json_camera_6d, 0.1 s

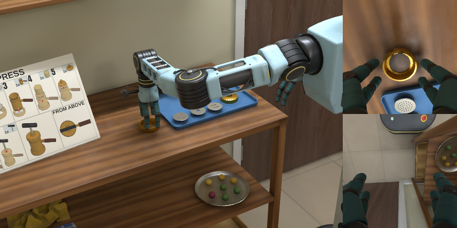R 479 -67 1967, 5 86 51, -91 25 -33, 112, tips 19 -66 131, 19 66 131, -19 66 131, -19 -66 131. L -74 15 1756, 4 86 51, -21 -49 84, 70, tips 19 43 131, 19 -43 131, -19 -43 131, -19 43 131. Base. Camera 948, -5 -86 -51
{"right": {"position": [0.479, -0.067, 1.967], "rotation": [0.406, 0.449, -0.796, -0.912, 0.248, -0.326], "gripper": 0.112, "thumb": [0.019, -0.066, 0.131], "index": [0.019, 0.066, 0.131], "middle": [-0.019, 0.066, 0.131], "ring": [-0.019, -0.066, 0.131]}, "left": {"position": [-0.074, 0.015, 1.756], "rotation": [-0.976, 0.145, -0.162, -0.213, -0.491, 0.845], "gripper": 0.070, "thumb": [0.019, 0.043, 0.131], "index": [0.019, -0.043, 0.131], "middle": [-0.019, -0.043, 0.131], "ring": [-0.019, 0.043, 0.131]}, "base": [0.000, 0.000, 0.000]}

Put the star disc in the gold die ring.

{"right": {"position": [0.480, -0.067, 1.967], "rotation": [0.406, 0.451, -0.795, -0.912, 0.247, -0.326], "gripper": 0.112, "thumb": [0.019, -0.066, 0.131], "index": [0.019, 0.066, 0.131], "middle": [-0.019, 0.066, 0.131], "ring": [-0.019, -0.066, 0.131]}, "left": {"position": [-0.039, -0.037, 1.744], "rotation": [-0.978, 0.145, -0.153, -0.205, -0.491, 0.847], "gripper": 0.059, "thumb": [0.019, 0.037, 0.131], "index": [0.019, -0.035, 0.131], "middle": [-0.019, -0.035, 0.131], "ring": [-0.019, 0.035, 0.131]}, "base": [0.000, 0.000, 0.000]}
